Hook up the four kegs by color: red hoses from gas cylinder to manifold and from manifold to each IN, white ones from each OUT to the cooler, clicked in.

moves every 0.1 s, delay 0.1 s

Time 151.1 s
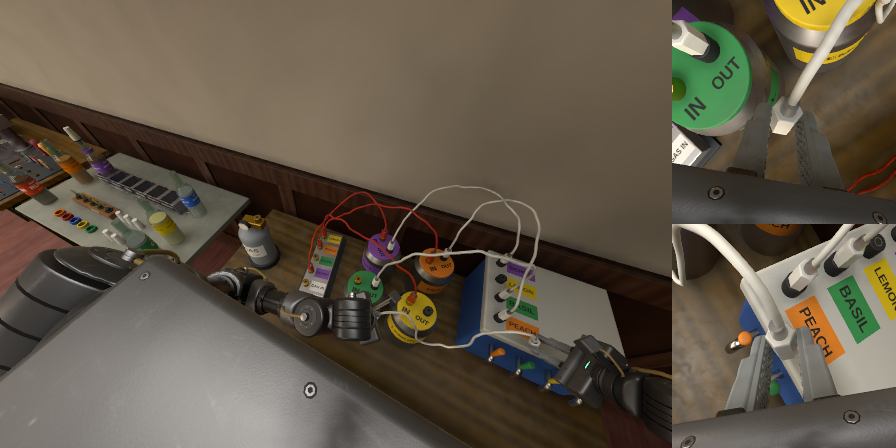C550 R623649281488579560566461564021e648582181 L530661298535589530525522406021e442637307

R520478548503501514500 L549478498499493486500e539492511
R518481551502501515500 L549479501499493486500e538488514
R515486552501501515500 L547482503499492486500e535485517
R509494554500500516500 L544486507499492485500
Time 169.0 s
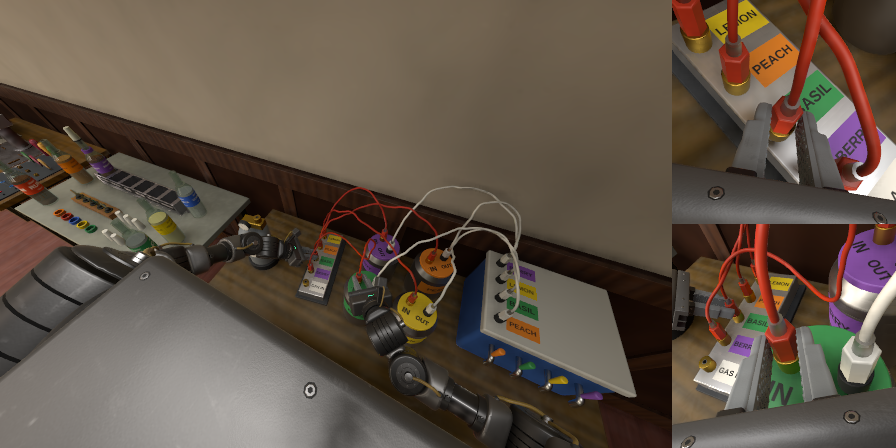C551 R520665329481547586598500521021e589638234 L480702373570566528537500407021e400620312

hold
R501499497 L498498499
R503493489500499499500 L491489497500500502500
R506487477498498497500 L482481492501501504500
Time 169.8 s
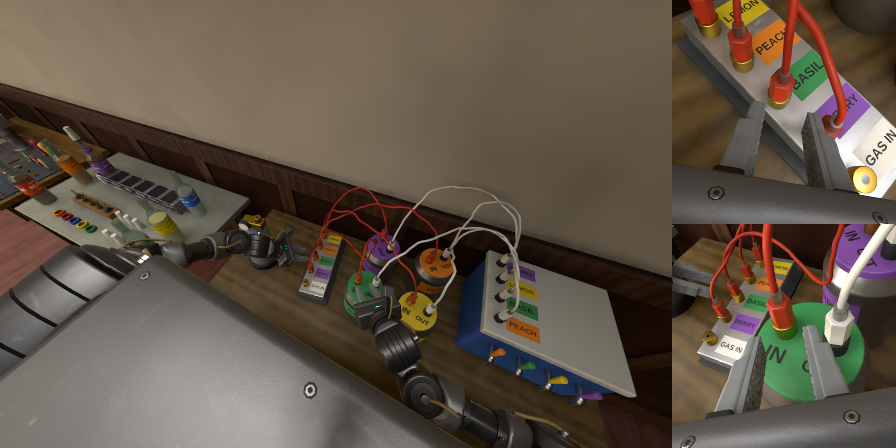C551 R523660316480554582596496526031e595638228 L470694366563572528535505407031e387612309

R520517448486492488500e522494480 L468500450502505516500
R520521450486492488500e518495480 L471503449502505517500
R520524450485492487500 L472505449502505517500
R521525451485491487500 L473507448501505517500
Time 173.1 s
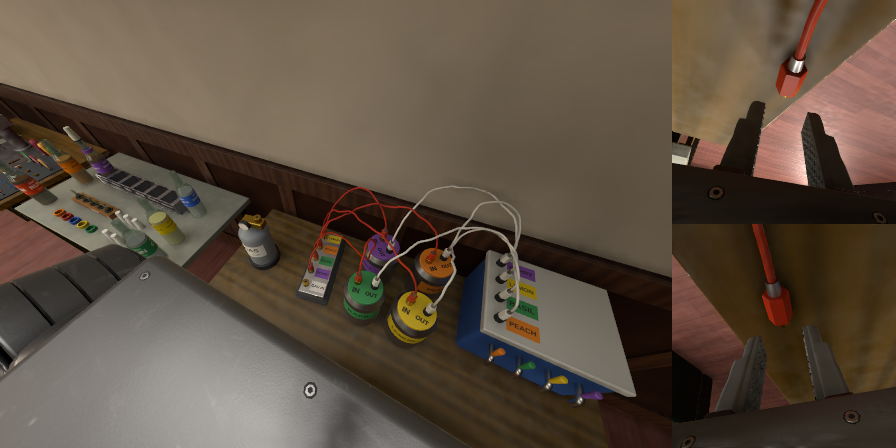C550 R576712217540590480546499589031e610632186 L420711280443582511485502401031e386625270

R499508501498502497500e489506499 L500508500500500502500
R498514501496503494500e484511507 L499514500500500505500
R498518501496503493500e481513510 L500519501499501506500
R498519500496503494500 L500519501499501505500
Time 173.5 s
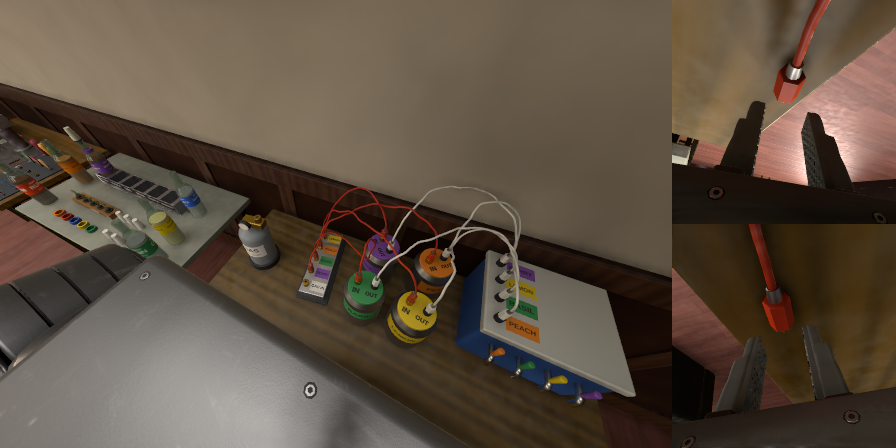C550 R575715218543588477548500588031e605634184 L420714280441580511485502401031e388627271

R499516499497502496500 L500516500499500503500
R500511499498501498500 L500510500500500502500
L500505499
hold
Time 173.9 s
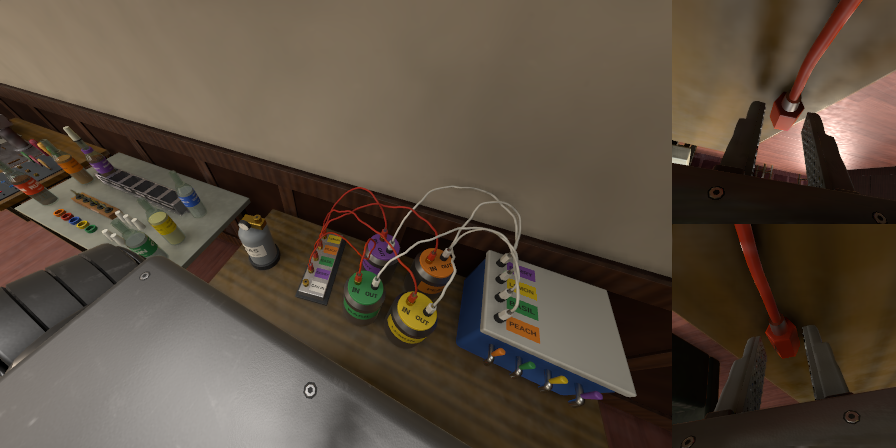C550 R575721217547584472550500586031e599638187 L420720280437577510484500401031e394631271

hold
R500500500500500499469 L500500500500500500469
L500500500
hold
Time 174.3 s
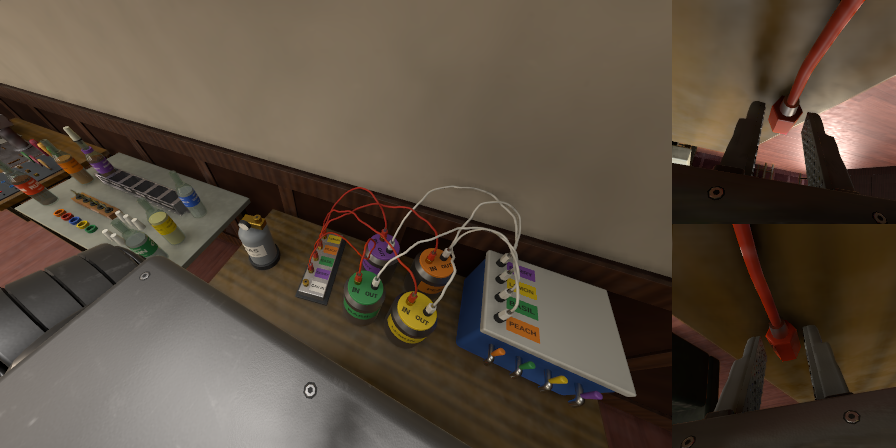C550 R575721217548583472550500586030e599638187 L420721280436576511484500401031e394631272

hold
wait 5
L501500501 B500500502
R500500499500501500500 B500500504
R500500498 L502500502 B500500508
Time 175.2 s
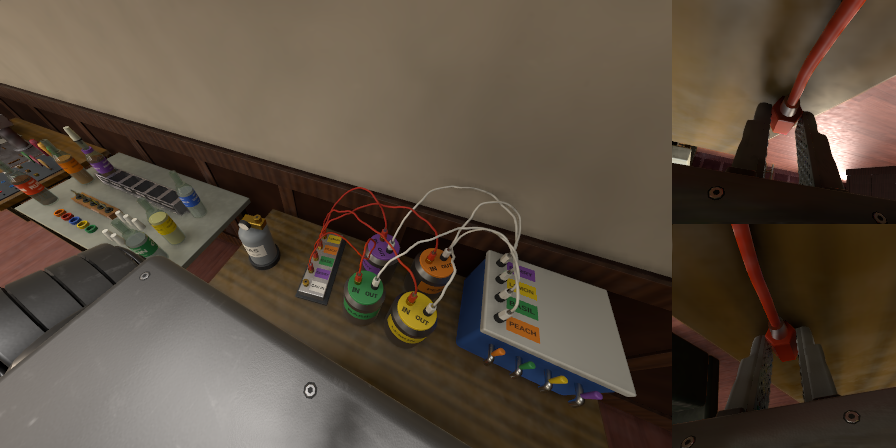C550 R575721217548583472550500586021e599638187 L420721280436576511484500401021e394631272

R499500497 L502500503500501500500 B500500510
R499500497500501500500 L503500504500502500500 B500500513
R500500495500502500500 L504500505500502500500 B500500515
R500500494500503501500 L505500505500502500500 B500500518
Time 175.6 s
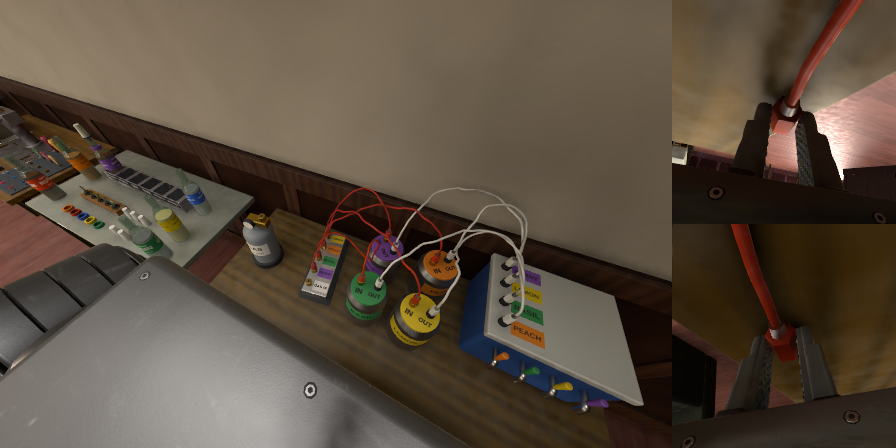C550 R575721216548583471552500586021e599638187 L421721282437576511482500402021e395632273

R500500492500503500500 L506500506500503500500 B500500519
R499500491500503500500 L507500508500503500500 B500500521
R499500489500504500500 L508500510500504500500 B500500522
R499500489500504500500 L509500510500504500500 B500500523
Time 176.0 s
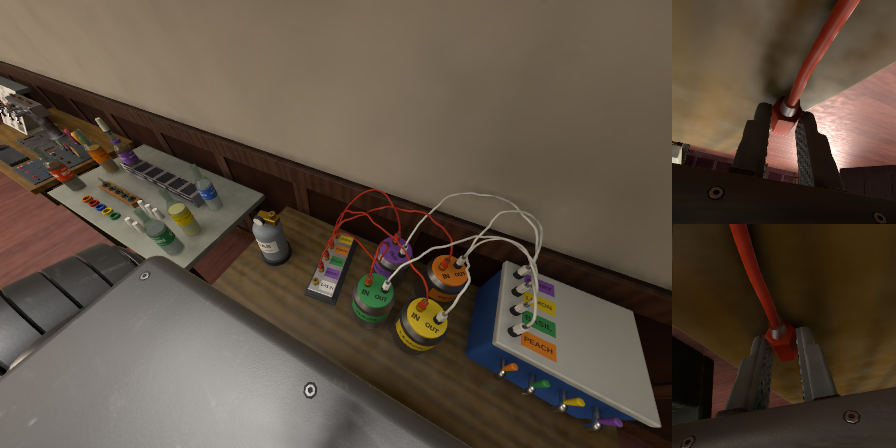C550 R575721214546583470555500584021e599638184 L423721284437576514479500402021e396632275

R499500488500504500500 L511500511500505500500 B500500524
R499500488500504500500 L512500511500504500500 B500500524
R499500486500505500500 L512500511500505500500 B500500524
R498500486500505500500 L512500511500505500500 B500500524
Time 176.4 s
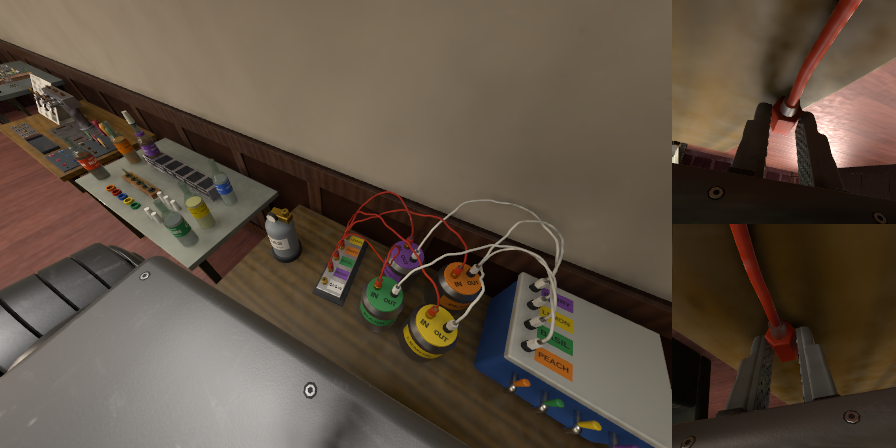C550 R575721209545583467560500580021e599637181 L427721288438576518473500404021e399634277

R498500487500505500500 L512500511500505500500 B500500524
R497500487500505500500 L512500511500504500500 B500500523
R497500487500505500500 L512500511500505500500 B500500521
R497500487500505500500 L512500510500505500500 B500500520
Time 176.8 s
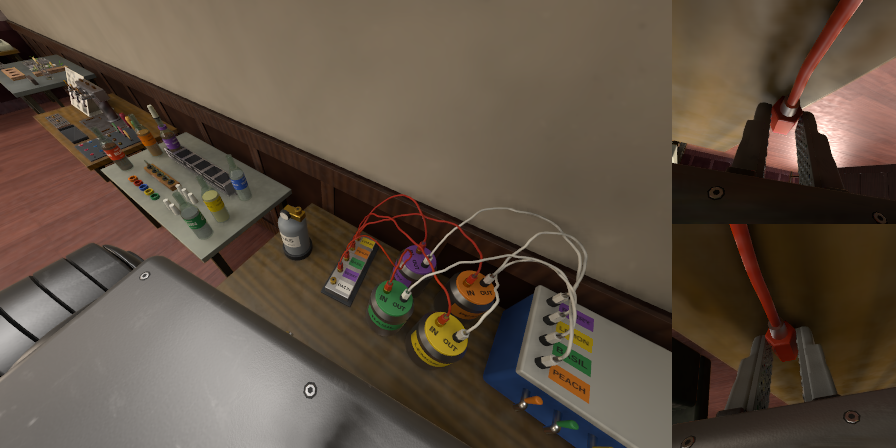C550 R574721203542583464565500576021e598636177 L432721293439576522467500406021e402635281

R498500488500504500500 L512500509500505500500 B500500518
R498500489500504500500 L511500508500504500500 B500500516
R498500490500504500500 L511500508500503500500 B500500513
R498500490500503500500 L510500507500503500500 B500500511
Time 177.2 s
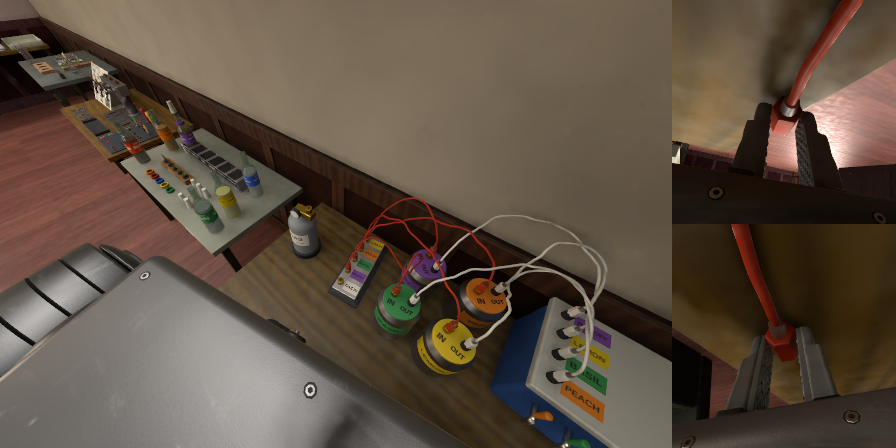C550 R573721199540583461569500572021e597635174 L437721296441576526461500408021e406636284

R498500492500503500500 L509500506500503500500 B500500509
R498500494 L506500505500503500500 B500500506
R498500495500502500500 L505500504
R498500496 L504500503500501500500
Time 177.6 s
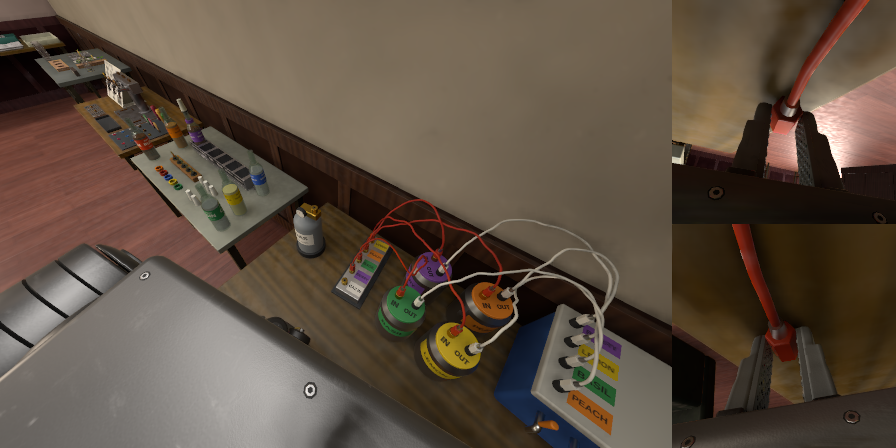C550 R572721195538583460573500569021e596635171 L440721299441576528457500410021e408637285

R499500496500501500500 L504500502500501500500
R499500498500501500500 L503500502
hold
hold
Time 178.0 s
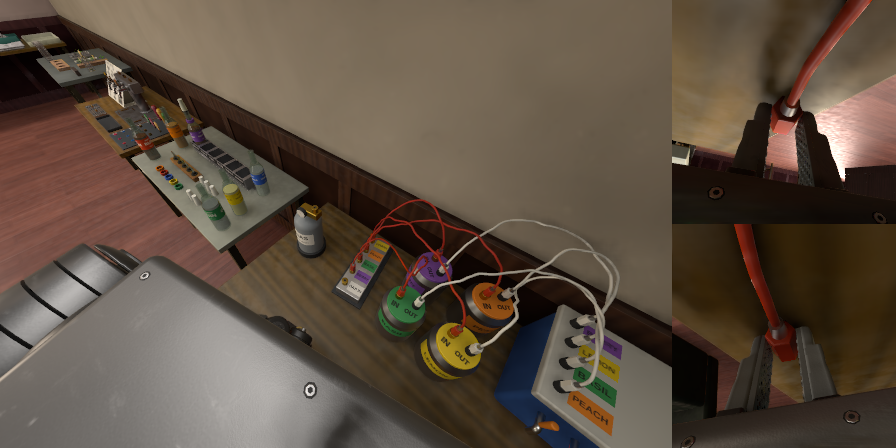C550 R571721194538583459574500568021e596634170 L441721300442576529456500410021e409637286

hold
R497491505503500502500 L500496502501500496500
R494482512507501504500 L499492504501499492500
R490470522512502506500 L499486507502499486500
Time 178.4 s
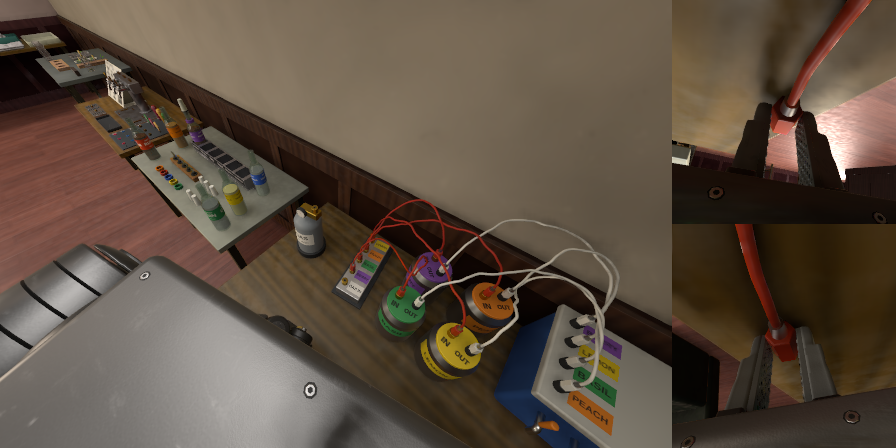C550 R571721194538583459574500568021e597634170 L442721300442576529456500410021e409637286

R486463530515503507500 L499481510503499482500
R481461538517503508500 L499477513503498480500
R479464544517503508500 L501475515502498480500
R476470548517503508500 L502474518501498480500
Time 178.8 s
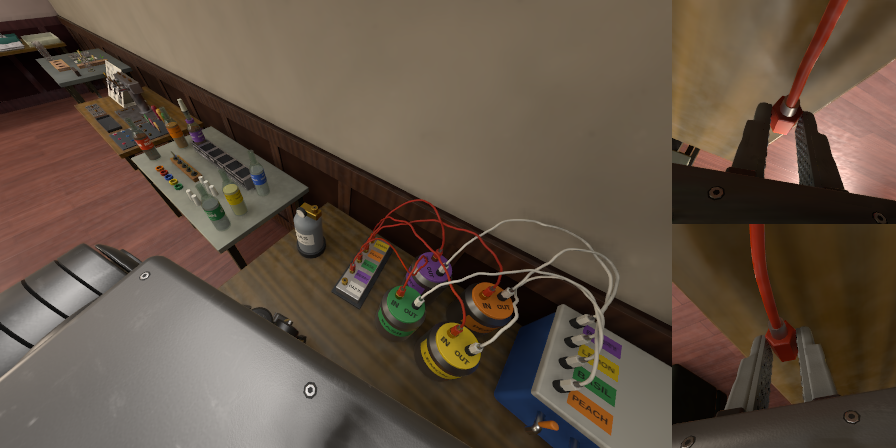C550 R566707206528593476576494565021e607630173 L441713304461587531459514410021e396628292

R474474550517503508500 L504472521501498480500
R472479553517502508500 L505472525500497480500
R471482554517502508500 L507472528500497480500
R471485555516502508500e498508538 L508472530500497481500
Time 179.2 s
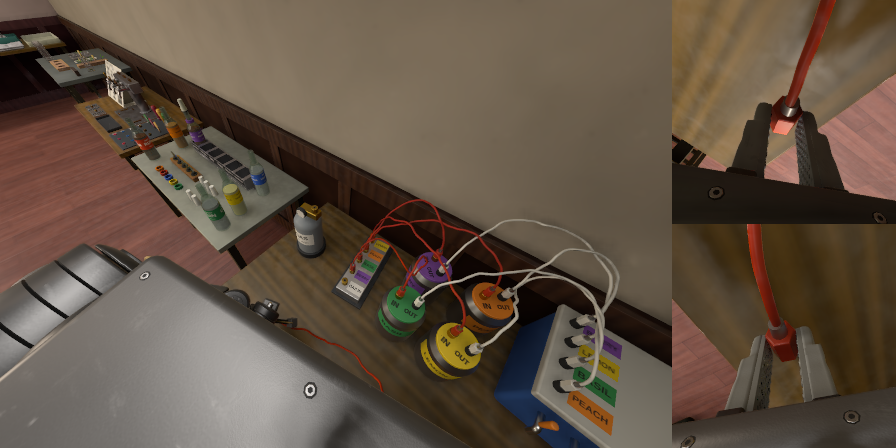C550 R556696225517598498579487559021e610632184 L443703312484594531468525409021e384615299

R471486554516503508500e497507540 L511471532500497482500
R472488555515503508500e495506540 L512470534499497483500
R472489556515502508500e493505541 L514469535498496483500
R473490556515502508500e492503541 L515467535497496484500
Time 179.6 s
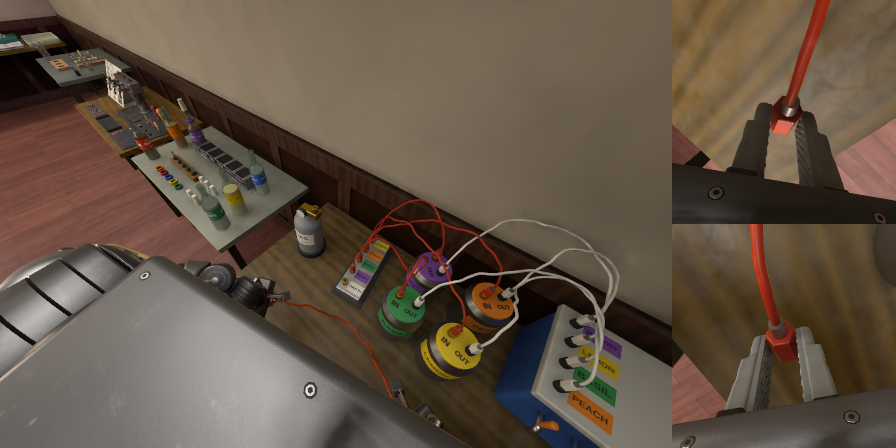C550 R544691247508598519583483553021e609635200 L447691324507595531479531407021e376603303

R473491556514502507500e492502542 L516466535497496484500
R475491556513502507500 L517465536497496485500
R475492557513502508500 L519465537497496485500
R477492557513502508500 L520464537496497486500
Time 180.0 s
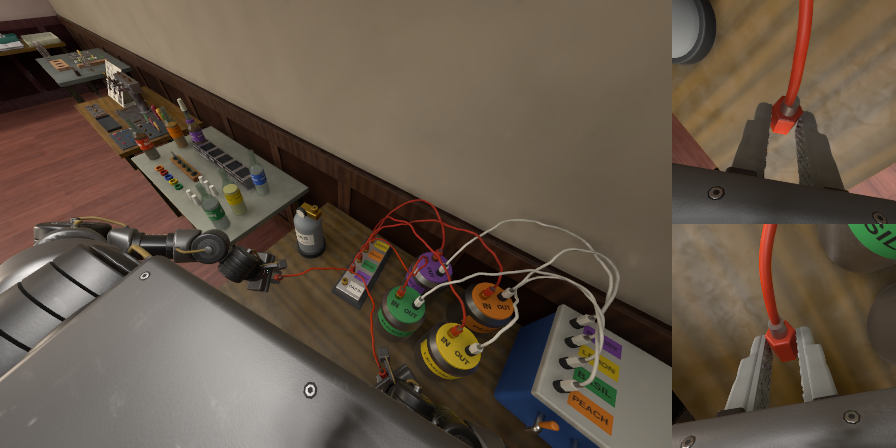C551 R534687269499593537586482547021e605636216 L453678338525593528491531405021e374592311

R477492557512502508500 L520463537496496486500
R478492557512501508500 L520462537496496487500
R479493557512501508500 L521462537496496487500
R481493559512501508500 L521462537496496487500
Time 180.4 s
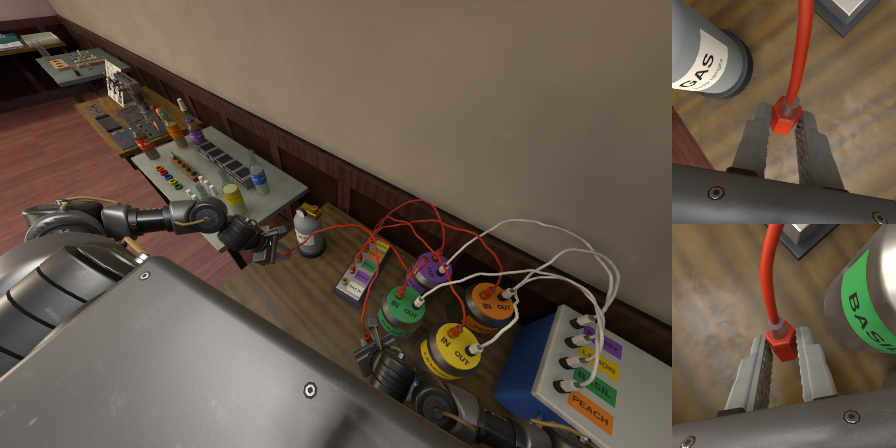C551 R524684292491585552589484542021e599635229 L461664353541588525502526404021e374586317

R481494558511502508500 L522462537495496486500
R482495559511501509500 L523462538495496486500
R484497559510501509500 L523462539495495486500
R486501559510501510500e479497522 L523465541494495486500
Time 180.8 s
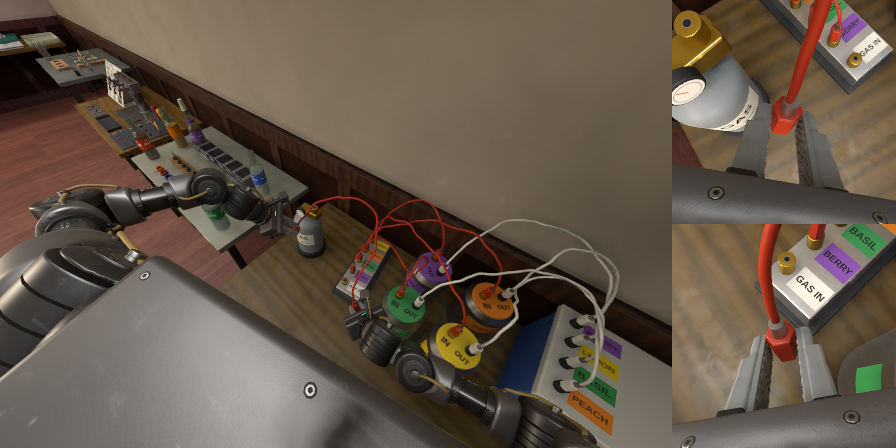C550 R517682315483575564592488538021e592635239 L469648368555580522511519402021e378584322

R488506557510501510500e478496523 L523468542494495486500
R491517552510501510500e476497519 L523481542494494486500
R494527544509500510500 L521494540494494487500
R498530528506500507500 L514507528495496490500
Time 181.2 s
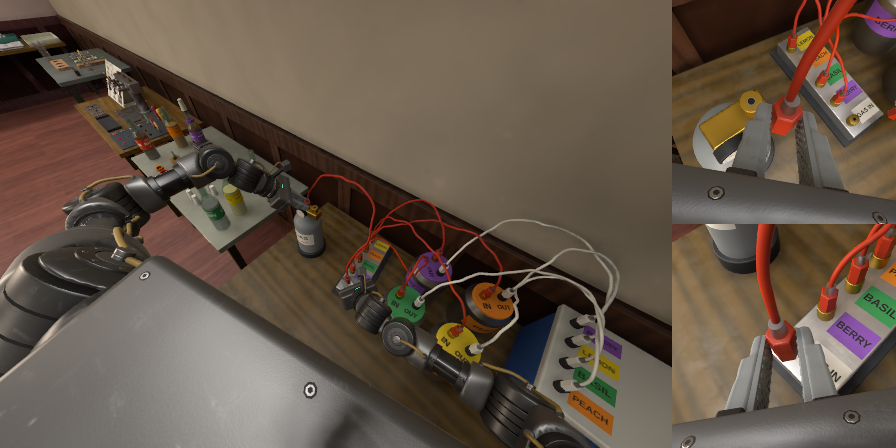C551 R511684338474562574593495536021e583634247 L478636384568570520521507402021e386588328

R500525513503500504500 L508512515498497494500
R501515502 L503510504
L500504500500499500500
R501501498
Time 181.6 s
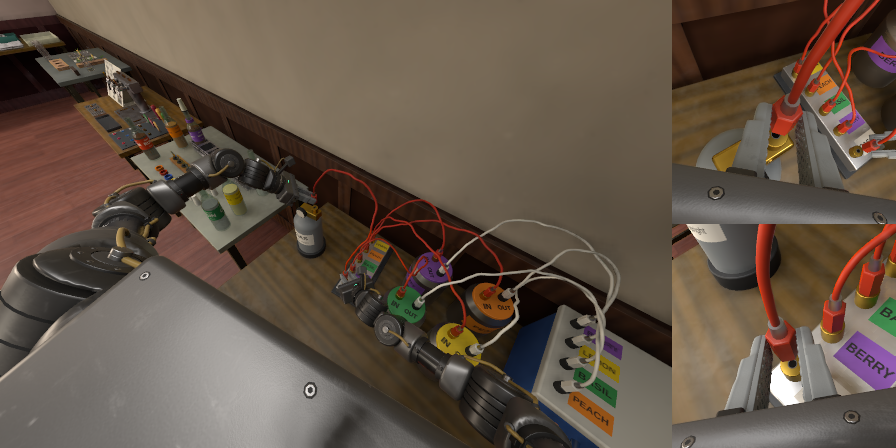C551 R511693345470556577593500536021e575634249 L482640392574564520525500403021e392593330

L500500499
hold
hold
hold
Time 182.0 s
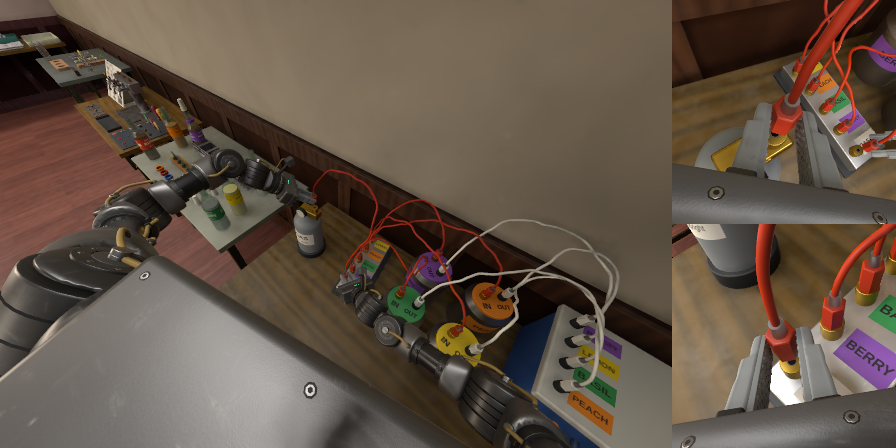C551 R511694345470556577593500536021e575634249 L482640392574565520526500403021e392593330

hold
R500505500501500500500 L500504500500500498500
R500510500 L499509501501500496500
R499512500501500501500 L499512501501500496500
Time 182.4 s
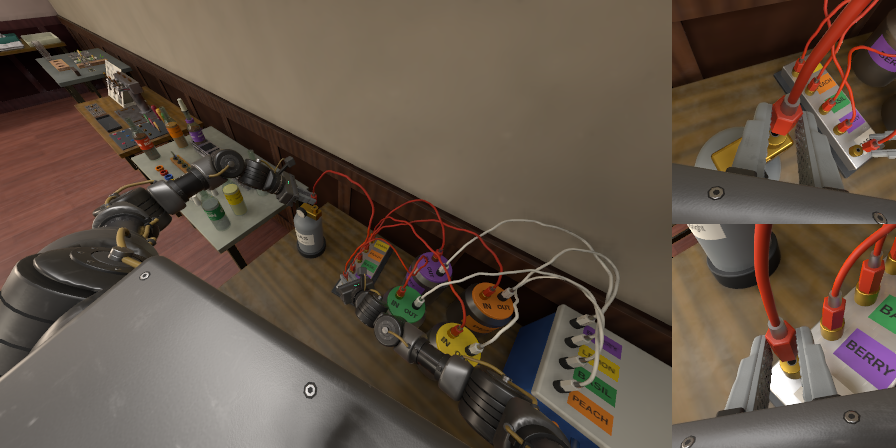C550 R511695346470556577593500536021e575634249 L482640392574564520525500403021e392593330

R499511500 L499511500
R500513499 L500512499
R501516499499500499500 L500515499500500501500
R501517499498500499500 L500518499499500503500
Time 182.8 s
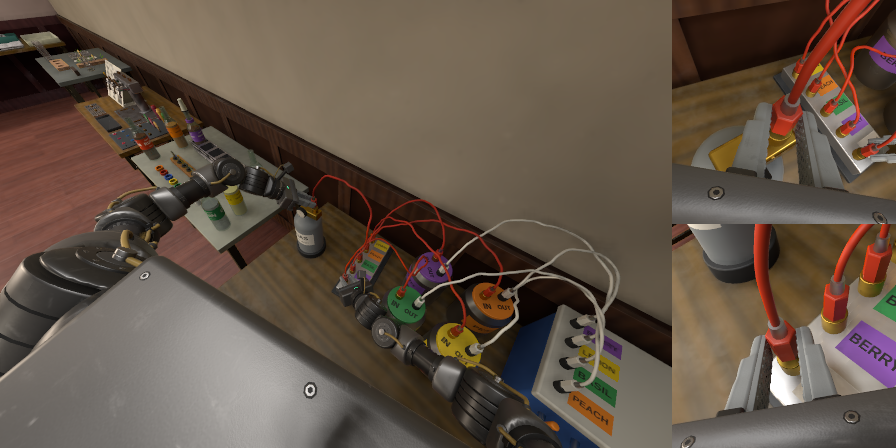C551 R511699346470555578593500536021e571635249 L482645392577561520525500403021e392596329

R501518498496500498500 L499520499498500504500
R501517498 L499520500
L499516500497500504500
hold
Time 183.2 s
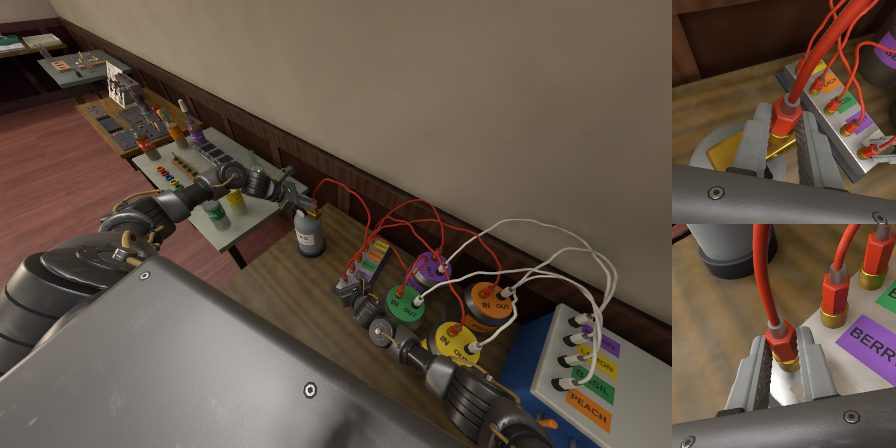C550 R510702347470554578593500536021e568635251 L482648394576561521526501403021e393598330

hold
R501506498497500499500 L499507499498501501500
R501501499499500500500 L499500499499501500500
R501499499 L500498500499501500500
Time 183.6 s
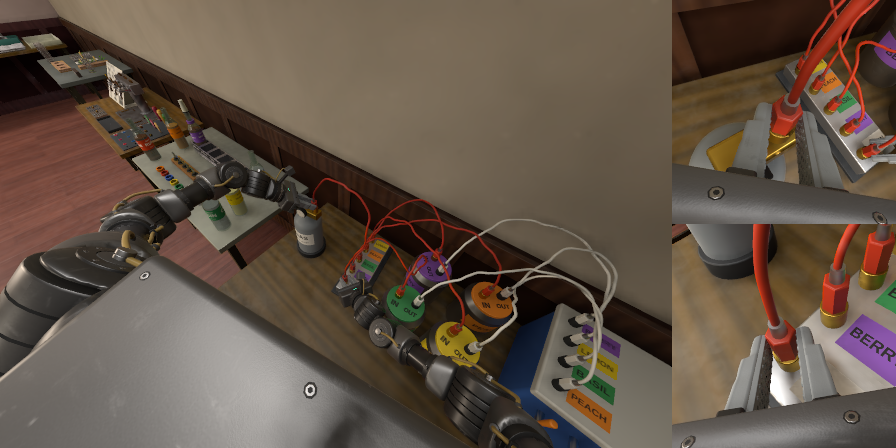C550 R510702347470554578593500536021e568635251 L482648393576562521526501403021e393598330

R500497499 L500496500500500500500
hold
hold
R500499499 L500499499
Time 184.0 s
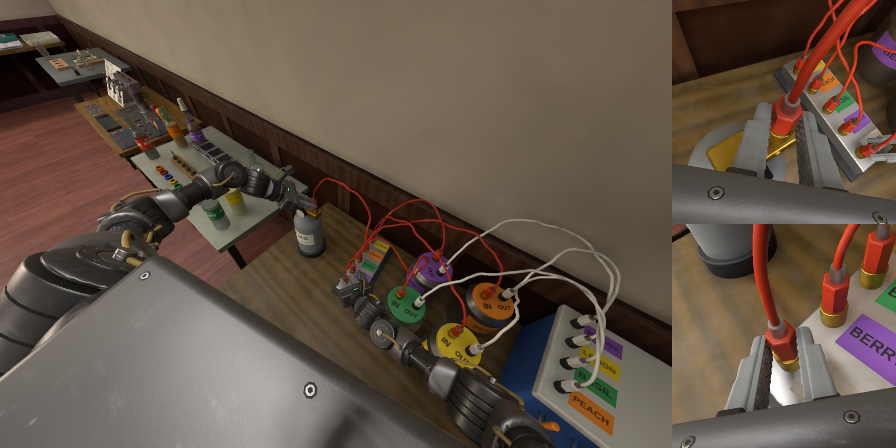C551 R511702345470555578593500536021e569635248 L482647392576562520525500403021e392597328

hold
hold
hold
hold
hold
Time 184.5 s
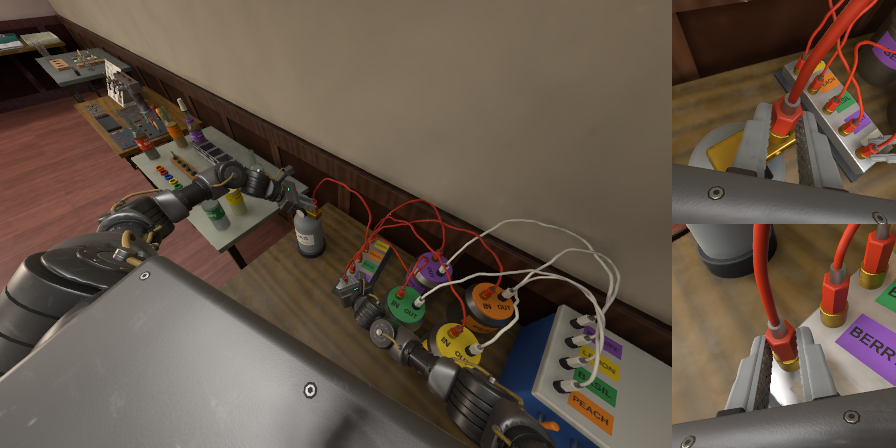C551 R511702346470555578593500536021e569635249 L482648392576561520526500403021e392597328

hold
hold
R500499500500500500510 L500499499500500500510
hold
R500500499 L500500499
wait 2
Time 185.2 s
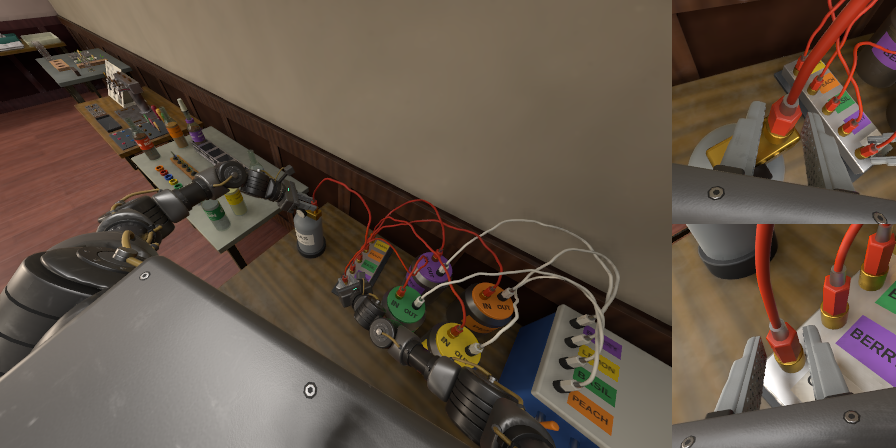C550 R510702346470555578593500536031e569635249 L482647392576561520526500403031e392597329

R502497494 L495496499
R504491484500501499500 L486488497
R504483472500502499500 L474479491499501500500
R502476463500503499529 L464473484499502501530
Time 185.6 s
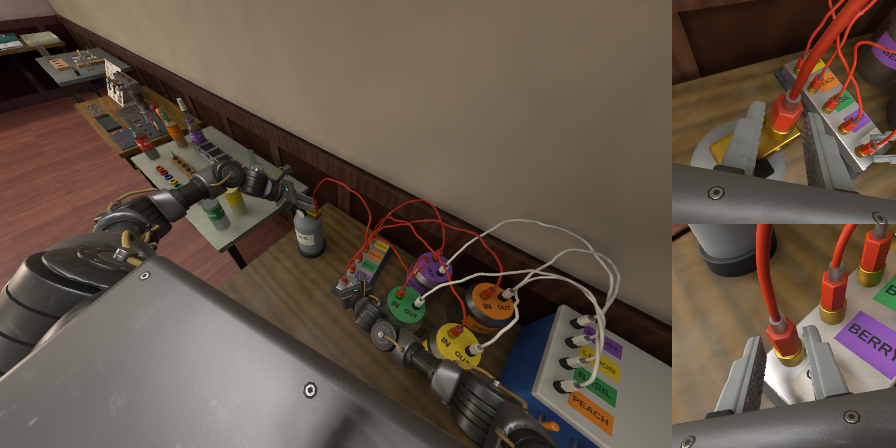C551 R511700343471555578594500535031e572636246 L480646391576562520526500403031e390596327

R500474456500502499500 L457472477498502501500
R499476454e523507471 L455474475498503502500
R499482459499500500500e519505476 L461479478498503502500
R500487469e513503482 L472485484498503502500
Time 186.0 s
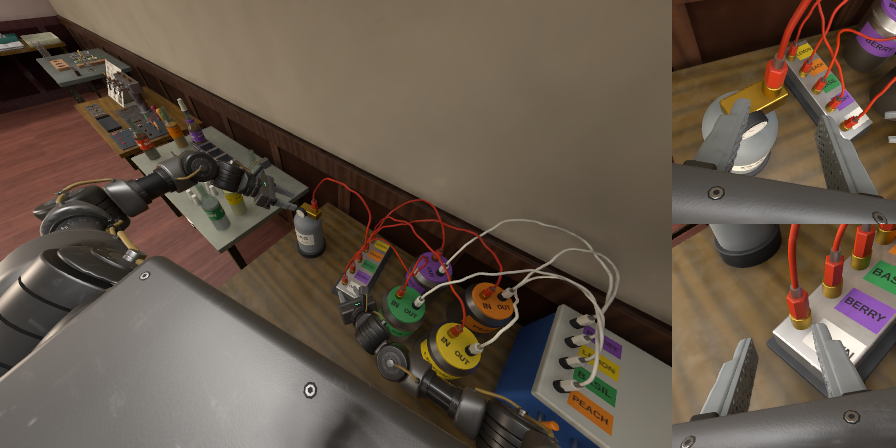C550 R511691327474556578594498533052e582639235 L464636384576563517523498403060e377582321

R501493482e507502489 L486492490
L494497496
L499500499
hold
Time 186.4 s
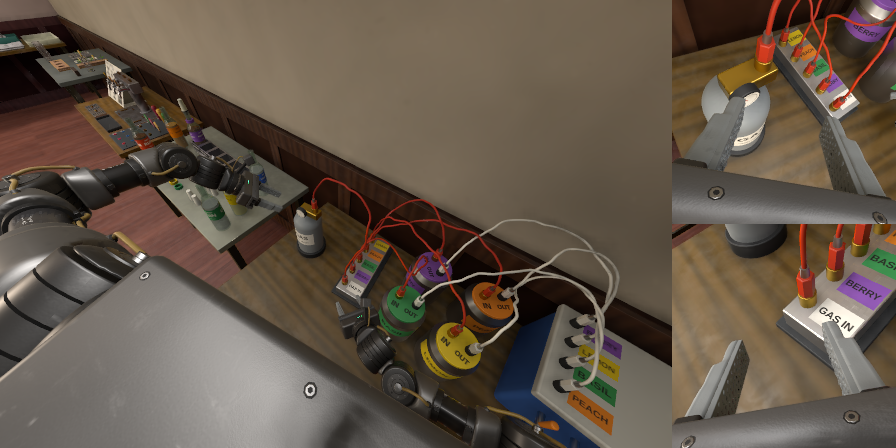C550 R511687319473557578594499533060e585640230 L456631379575565514521497402061e370572318

hold
hold
hold
hold
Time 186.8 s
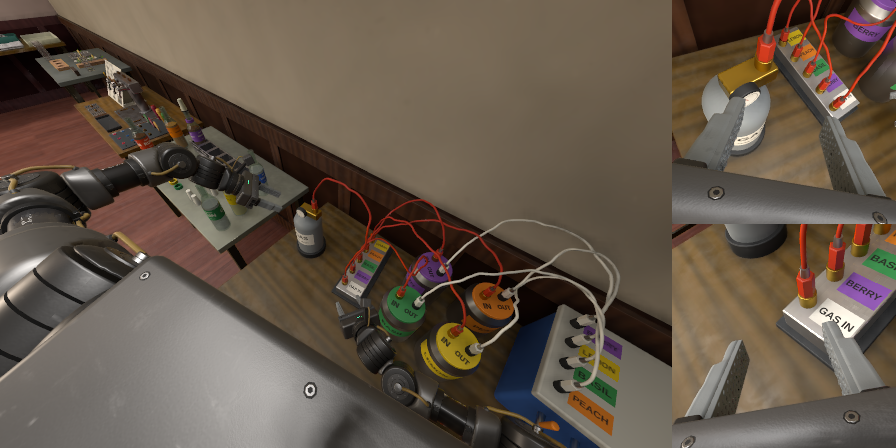C550 R511687319473557578594499533060e585640230 L456631379575565514521497402061e371572318

hold
hold
hold
hold
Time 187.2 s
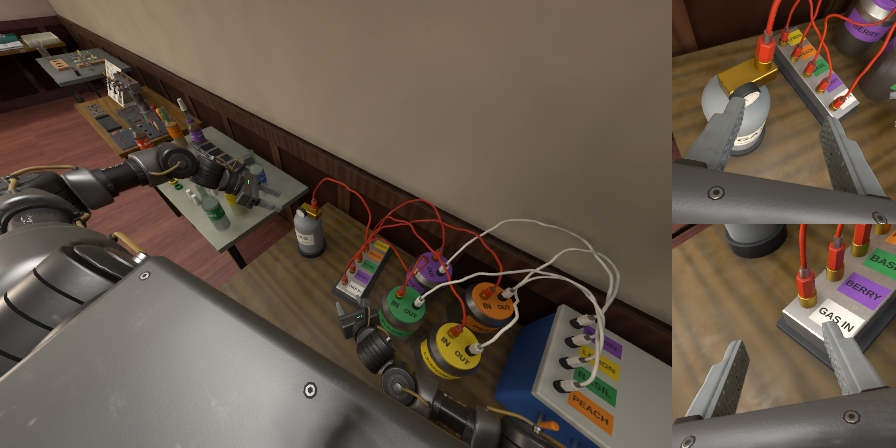C551 R511687319473557578594499533060e585640230 L456631379575565514521497402061e371572318

hold
hold
hold
hold
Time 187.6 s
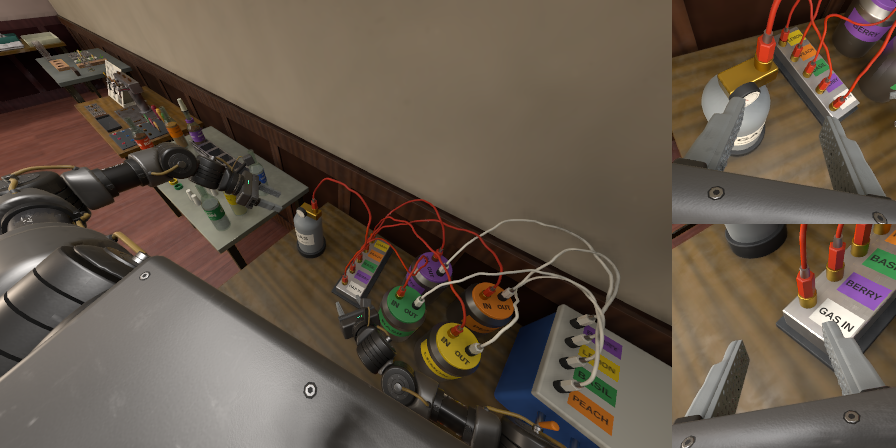C550 R511687319473557578594499533060e585640230 L456631379575565514521497402061e371572318

done
